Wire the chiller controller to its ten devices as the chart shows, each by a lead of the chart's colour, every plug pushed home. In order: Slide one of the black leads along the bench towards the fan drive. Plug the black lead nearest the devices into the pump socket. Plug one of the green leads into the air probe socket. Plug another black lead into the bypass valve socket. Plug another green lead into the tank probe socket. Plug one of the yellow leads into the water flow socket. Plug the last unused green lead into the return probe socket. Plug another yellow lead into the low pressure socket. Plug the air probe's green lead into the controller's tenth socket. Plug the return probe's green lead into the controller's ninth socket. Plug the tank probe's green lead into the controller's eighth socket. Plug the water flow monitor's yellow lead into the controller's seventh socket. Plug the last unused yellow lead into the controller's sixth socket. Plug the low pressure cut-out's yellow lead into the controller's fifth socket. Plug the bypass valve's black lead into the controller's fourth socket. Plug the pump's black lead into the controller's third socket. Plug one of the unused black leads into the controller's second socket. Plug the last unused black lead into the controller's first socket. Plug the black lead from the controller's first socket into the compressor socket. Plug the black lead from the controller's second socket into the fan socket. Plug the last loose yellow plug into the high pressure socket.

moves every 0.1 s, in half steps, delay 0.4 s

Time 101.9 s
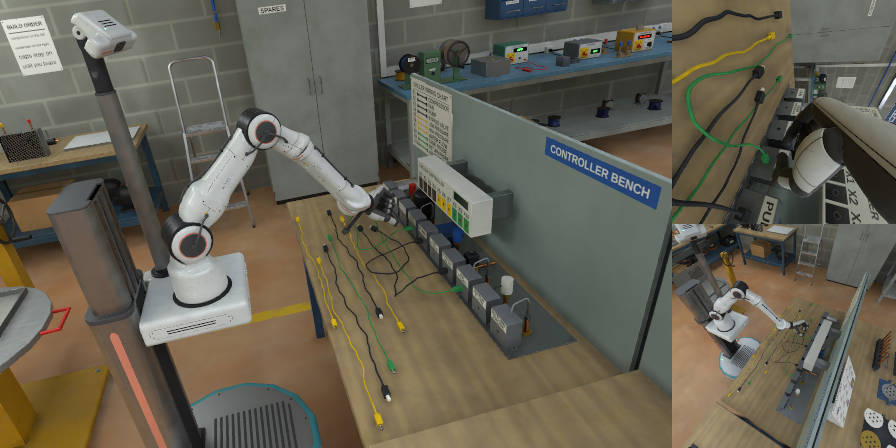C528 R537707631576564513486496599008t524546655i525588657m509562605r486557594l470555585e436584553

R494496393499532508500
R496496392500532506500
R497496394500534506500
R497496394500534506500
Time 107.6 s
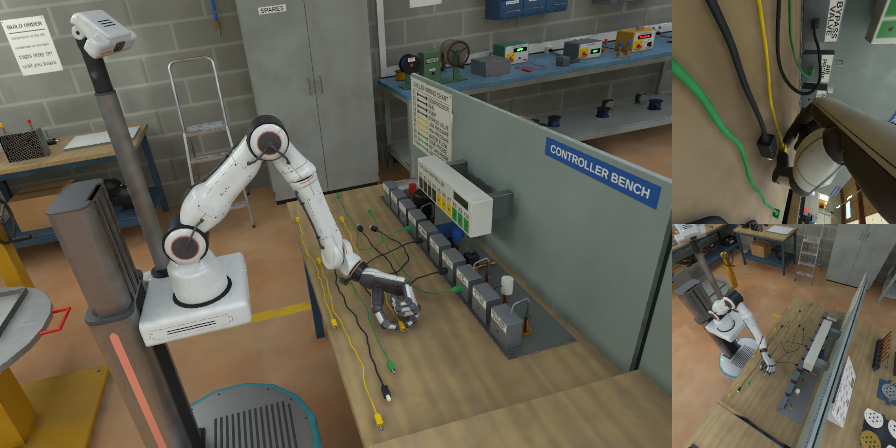C528 R528731503517561423598499520001t524550655i526581657m509562605r486557594l470555585e450590535

Rm500500496r500500496l501501497
Rt503519491m500500496r500501496l500501497
Ri504481489m500500496r500501496l500501497
Rm500500496r499501496l500501497
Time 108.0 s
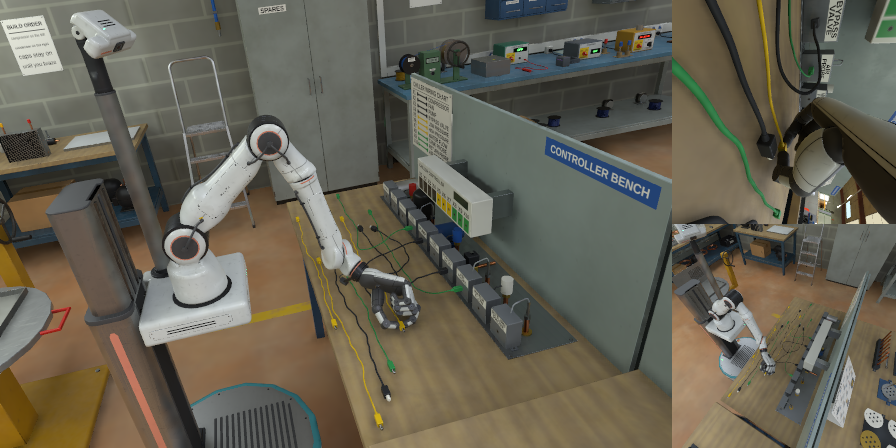C528 R528731503517561423598499520000t524551654i526581656m509562599r486557589l470557580e450590535

Rm500500496r499501496l500501497
hold
R499498498m500501497r500502498l500501497
R499490498
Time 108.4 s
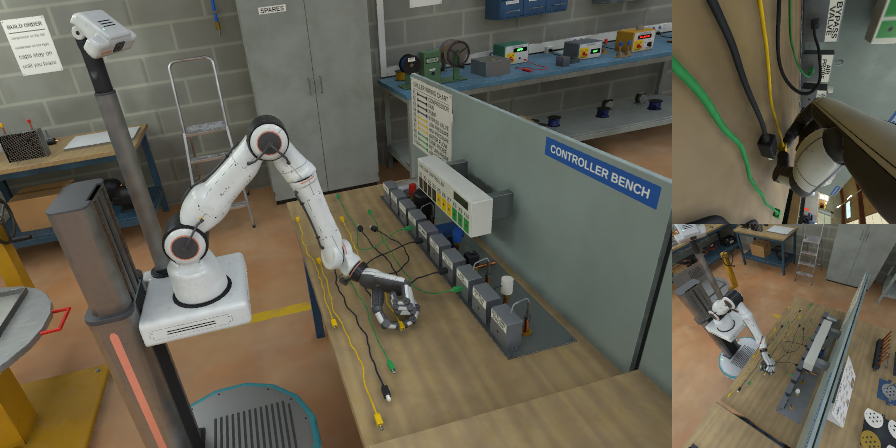C528 R528731503517561423598499520000t524551654i526581656m509562593r486558584l470558576e450590535

R499482498t503517492i504483490m500502498r500502498
R500470503499494498500t502513494i503486492m500502498r499502498
R502460506499486496500t501508497i499491495m500502498r499502498l500501499
R507460508499478496500i496491495
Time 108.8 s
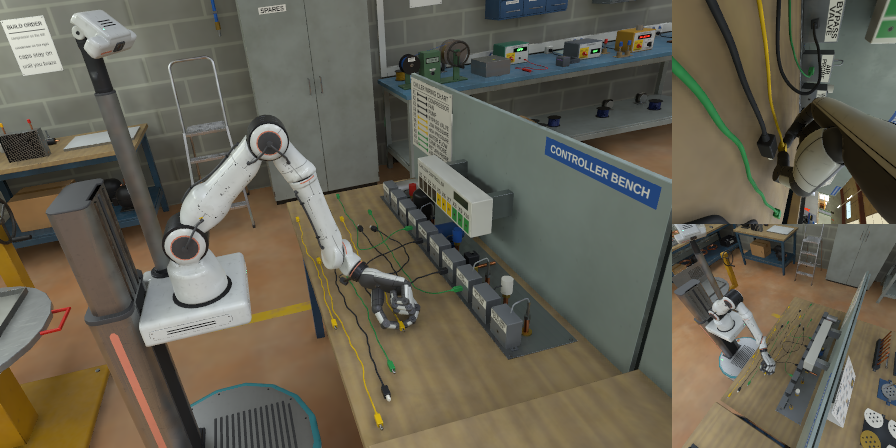C528 R528730503516561423598500520000t524551654i526581656m509562590r486560581l469559572e450590535

R511466509500474494500m500500501
R515472514503470492500t502511495i502488494l501499501
R516474515505466490500t503513494i503487493
R516476515505464490500t503515493i503485491
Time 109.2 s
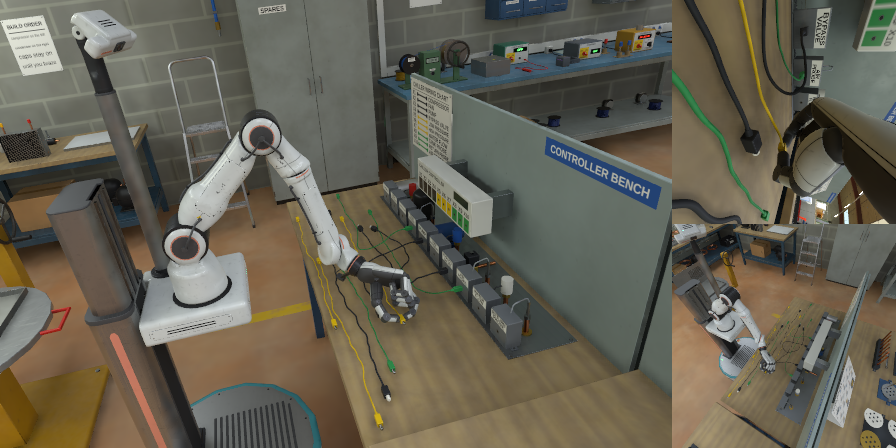C528 R530723504525560424595498530001t524551654i526581657m509565587r485561579l468561571e445584533

R517476514506464492500t503517492i504483490
R517478514509466492500t503519491i503481489
R519476513509466492500
R520478514509464492500t503520490i497481488
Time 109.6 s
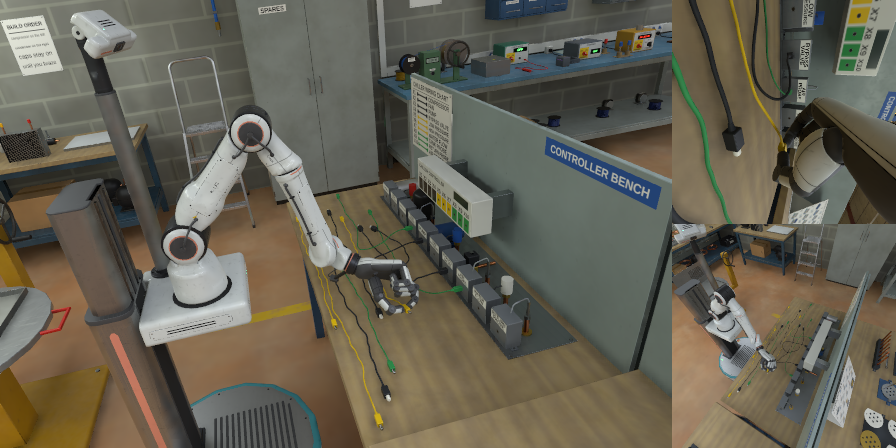C528 R535717508546559434585491552000t524551654i526581657m509565589r485562579l469560572e442581527

R522482513510464494500
R523486511509464495500
R525488510507462496500
R524490509506462498500
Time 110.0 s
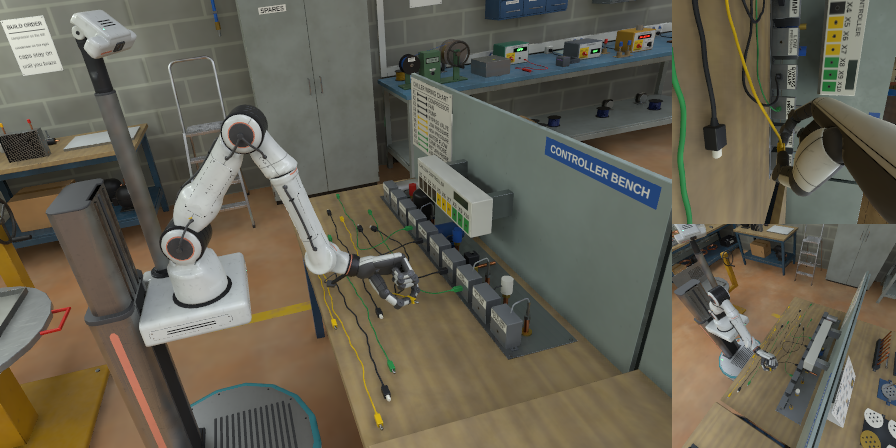C528 R540712512565558451569484571000t524552654i530580657m509565589r485562579l469560572e440579519

R525492507504464499500
R525496507500464500500
R525498507498462501500
R524500506496462501500
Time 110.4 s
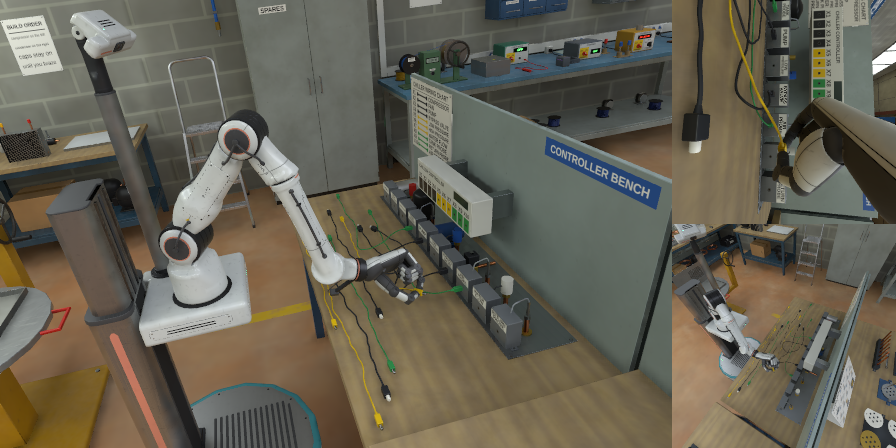C528 R546709516577558472547479586000t524551655i526580657m509565589r485562579l469560572e441581511

R525502505494464500500
R525504505493466501500
R524506506490466504500
R522506504487468503500
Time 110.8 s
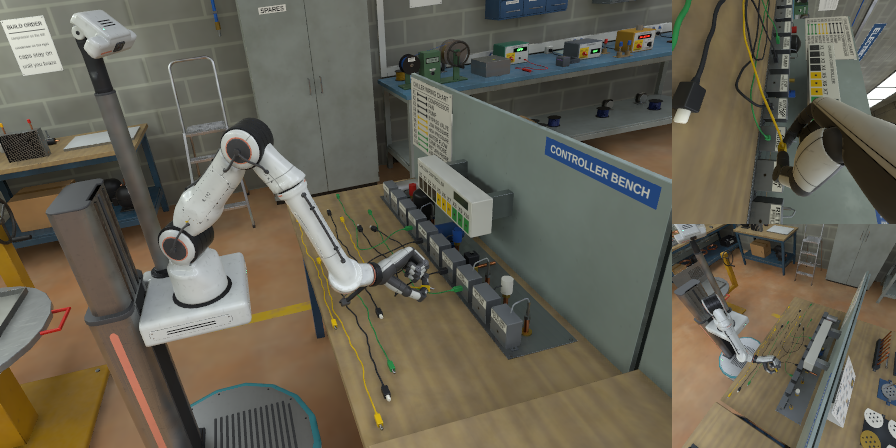C528 R552709518581558493522482596000t524551655i526580657m509565589r485562579l469560572e444585505

R521506503486470502500
R518504503486474502500
R514502504489480502500
R508502503491486502500
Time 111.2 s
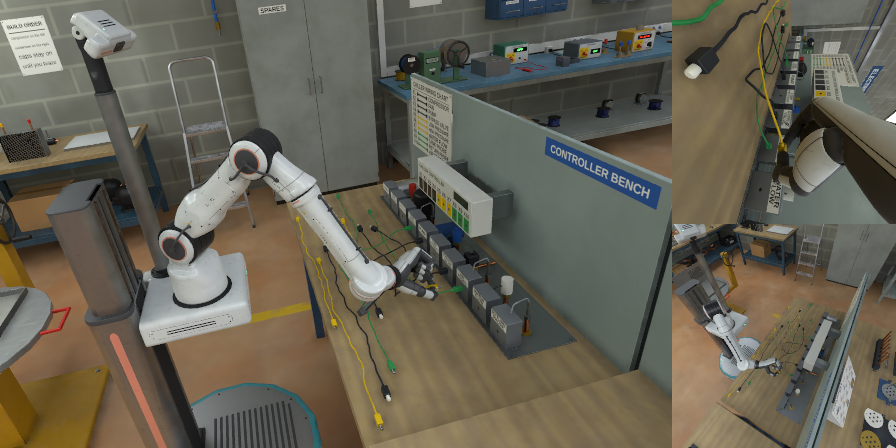C528 R557711521580559508497490599000t524551655i526580657m509565589r485562579l469560572e449590501

R504500502494492500500
R503498500497496500500
Rt503516492i503483491
Rt503512494i503487493m500500498r500501499l500500499
